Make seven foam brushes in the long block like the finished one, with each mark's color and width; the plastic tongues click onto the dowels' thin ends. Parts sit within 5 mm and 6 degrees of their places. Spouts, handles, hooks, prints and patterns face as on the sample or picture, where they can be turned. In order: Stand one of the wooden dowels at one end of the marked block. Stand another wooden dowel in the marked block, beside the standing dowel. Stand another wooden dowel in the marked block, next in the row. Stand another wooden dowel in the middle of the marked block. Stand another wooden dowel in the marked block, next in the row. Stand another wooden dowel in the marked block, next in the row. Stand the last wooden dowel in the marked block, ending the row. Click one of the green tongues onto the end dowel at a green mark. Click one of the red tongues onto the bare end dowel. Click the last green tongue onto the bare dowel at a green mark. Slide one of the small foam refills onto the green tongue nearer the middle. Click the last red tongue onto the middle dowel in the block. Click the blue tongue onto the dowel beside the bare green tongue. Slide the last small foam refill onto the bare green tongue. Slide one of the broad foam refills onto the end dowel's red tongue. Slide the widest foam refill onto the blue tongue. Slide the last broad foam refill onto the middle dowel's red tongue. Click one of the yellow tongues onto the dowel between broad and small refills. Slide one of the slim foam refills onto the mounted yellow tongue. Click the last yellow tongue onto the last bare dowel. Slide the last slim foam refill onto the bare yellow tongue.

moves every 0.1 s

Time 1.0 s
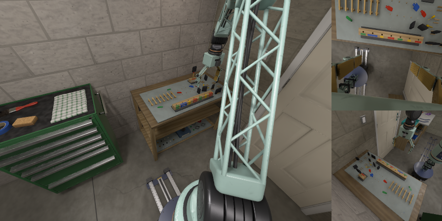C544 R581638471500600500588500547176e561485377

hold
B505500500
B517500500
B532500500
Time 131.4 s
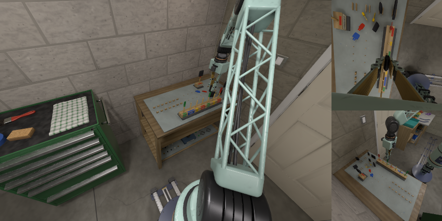C544 R600656483500600501547501412016e573503391

R500508500
R500510500
R500513500
R500517500
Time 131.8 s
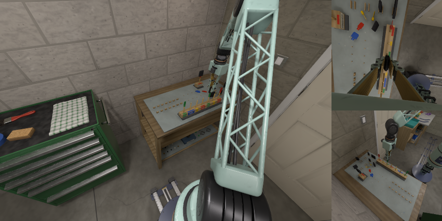C544 R600660483500600500548500412016e574505392

R500520500
R500519500
R500517500
R500513500
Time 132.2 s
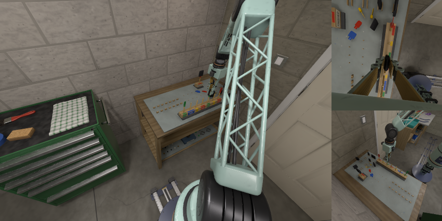C544 R600668483500600500548500412016e574509395

R500508499
R500505499
R500503499
R500500500
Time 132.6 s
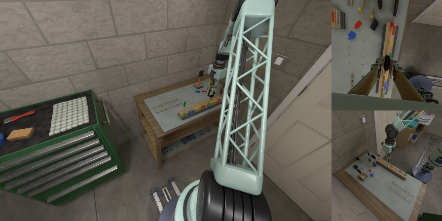C544 R600668483500600501548501412016e575509395

hold
hold
hold
R500500499500500500526
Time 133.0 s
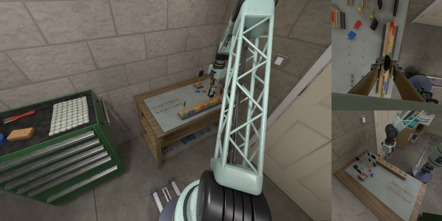C544 R600668483500600501548501412016e574509395

hold
R500500500
hold
hold
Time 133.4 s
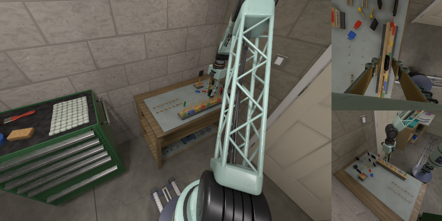C544 R600668483500600501548501412042e574509395

hold
R500497500
R500490500
R500479500
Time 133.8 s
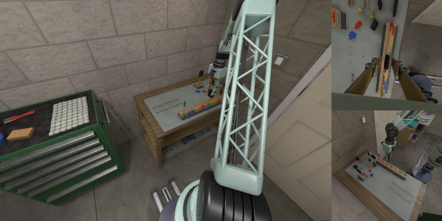C544 R600667483500600501548501412042e574508394

R500467500
R500463500
R500468500
R500478500
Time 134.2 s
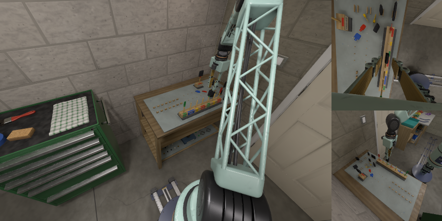C544 R600651483500600501548501412042e573501389

R500487500
R500493500
hold
hold
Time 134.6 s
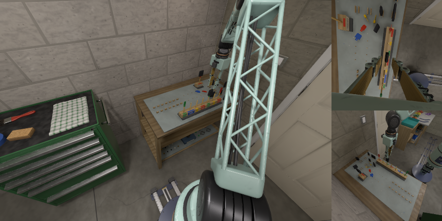C544 R600649483500600501548501412042e572499388

hold
hold
B506500500
B518500500
B532500500
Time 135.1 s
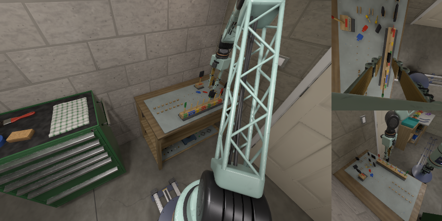C544 R600649483500600501548501412042e573499386

B544501500
B553501500
B558500500
B560499499
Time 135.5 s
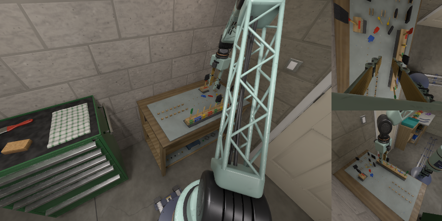C544 R600649483500600501548501412042e574499385

B558500499
B554501500
B547500500
B537500500
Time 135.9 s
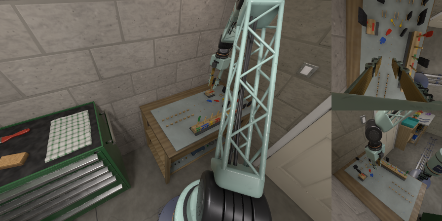C544 R600649483500600500548500412042e573499386

B525500500
B511500500
hold
hold
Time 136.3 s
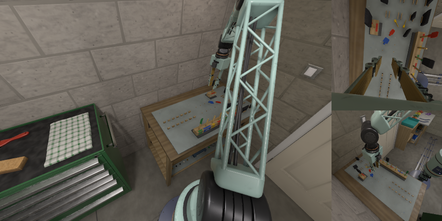C544 R600649483500600500548500412042e572499388

hold
hold
hold
hold
R502499501500501501500
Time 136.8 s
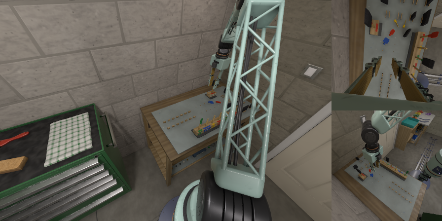C544 R600649483500600501548501412042e572499388

R505498502499503503500
R512497505499505506500
R520499508498507508500
R532503513498509509500
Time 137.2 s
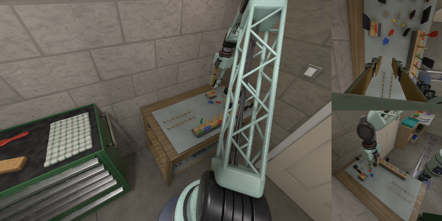C544 R605647485493600499541502409042e578503390

R540510517498510510500
R539521517498510510500
R533532514499510510500
R526543512499510510500
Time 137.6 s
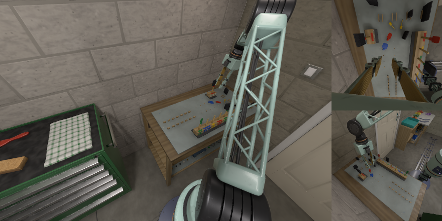C544 R620655491479598497527503404042e595522396

R522550509499510509500
R519554509499510509500
R518554508500510509500
R518554508500510510500
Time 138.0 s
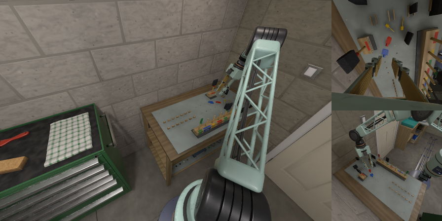C544 R629676495466594497513502401042e608547402

R516551507500510510500
R511541505500510509500
R505529502500509508500
R501516501500507506500
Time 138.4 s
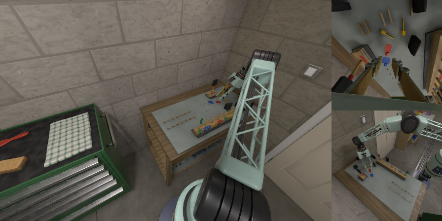C544 R633693497453588501500501400042e618570404

R501511501500505504500
hold
R500501500
hold
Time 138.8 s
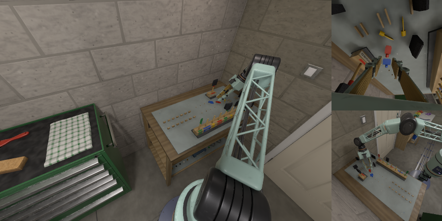C544 R634696497450587502495500400042e620573403

hold
hold
R500504500
R500509500
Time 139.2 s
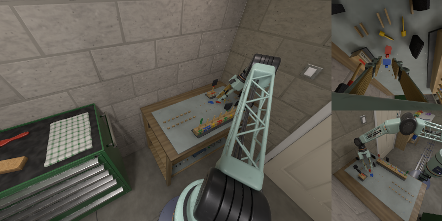C544 R634697497450587503495500400042e620573404

R500515500
R500518500
R500516500
R500511500
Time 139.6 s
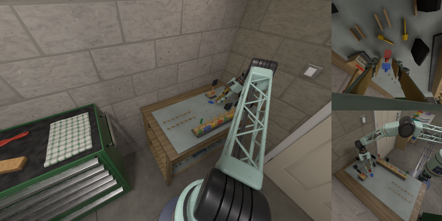C544 R634704497450587502496500400042e621578404

R500506500
R500504500
hold
hold
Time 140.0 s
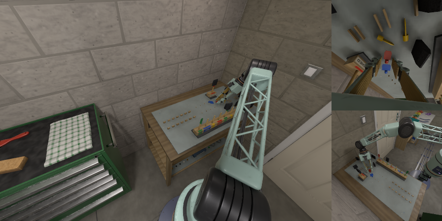C544 R634705497450587503495500400042e621580404

R500500500500500500460
R500501500500500500460
R500501500500500500460
R499500500500500500468
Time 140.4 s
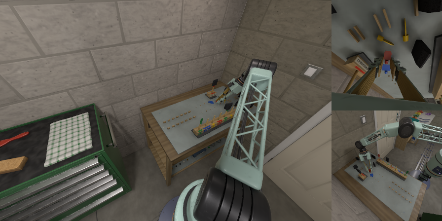C544 R634705497450587503495500400026e621580404

hold
R500500500
hold
R500498500
R500495500
